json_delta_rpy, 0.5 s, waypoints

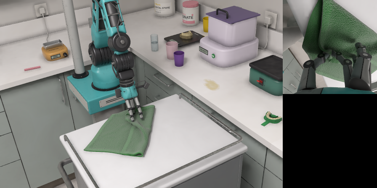R -19 -348 33, -2 -18 -98, -13 -98 18, 1, tips 0 -9 121, 19 66 122, 0 6 124, -19 66 122. Camera -531 -1488 859, 38 77 -51, 87 -48 -7

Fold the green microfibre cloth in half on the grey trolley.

{"arm": {"position": {"x": 33.4, "y": -66.7, "z": -3.1}, "rotation": {"roll": -1.0, "pitch": 0.1, "yaw": -15.5}, "grip": 0.00, "thumb": {"thumb_x": 0.0, "thumb_y": 20.7, "thumb_z": -11.4}, "index": {"index_x": 0.0, "index_y": 0.5, "index_z": 0.1}, "middle": {"middle_x": 0.0, "middle_y": -34.6, "middle_z": -24.5}, "ring": {"ring_x": 0.0, "ring_y": -0.1, "ring_z": 0.1}}}
